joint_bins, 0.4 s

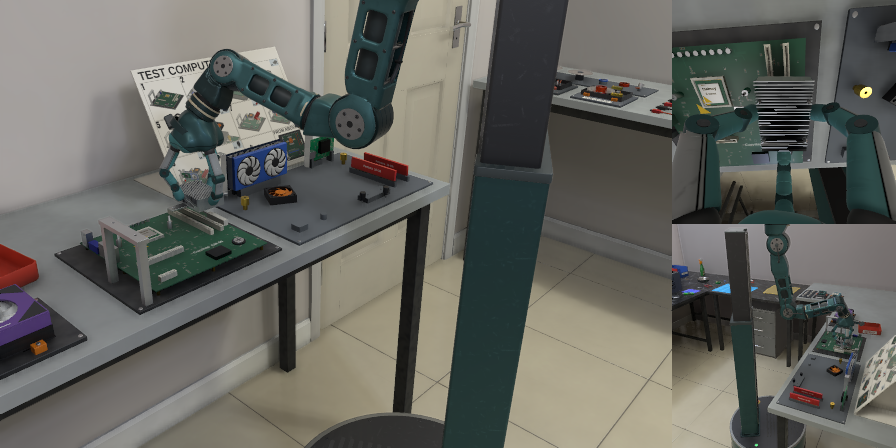R joints 12 3 105 25 -77 141, 447 -34 83, -1 0 -100, -88 -47 1, 62, tips 0 -40 152, 34 20 152, -33 19 152. Torso joints 777. Base. Camera -83 1042 579, 21 -88 -43, -97 -25 2

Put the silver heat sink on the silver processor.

88 154 94 112 149 154 81 128 128 128 128 128 128 128 129 129 128 128 128 128
